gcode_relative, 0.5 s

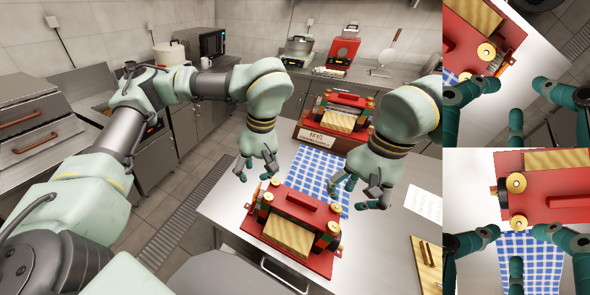R 480 -83 209, 0 -1 -100, 56 83 -1, 42, tips 0 -29 146, 25 14 147, -25 14 147. L 419 145 217, 0 0 -100, -93 36 0, 41, tips 0 29 147, 25 -14 146, -24 -14 146. Base. Head 31 40. Camera 104 51 577, 65 39 -65, 52 -85 0

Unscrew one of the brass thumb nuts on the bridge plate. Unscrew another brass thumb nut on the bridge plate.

T1 G91 G1 X-0.8 Y-2.2 Z0.1 A0.0 B0.0 C0.0 S41.8
T2 G91 G1 X-0.8 Y-2.4 Z0.6 A0.1 B-0.1 C0.0 S42.1
M100 (base) -0.7 0.0 0.1
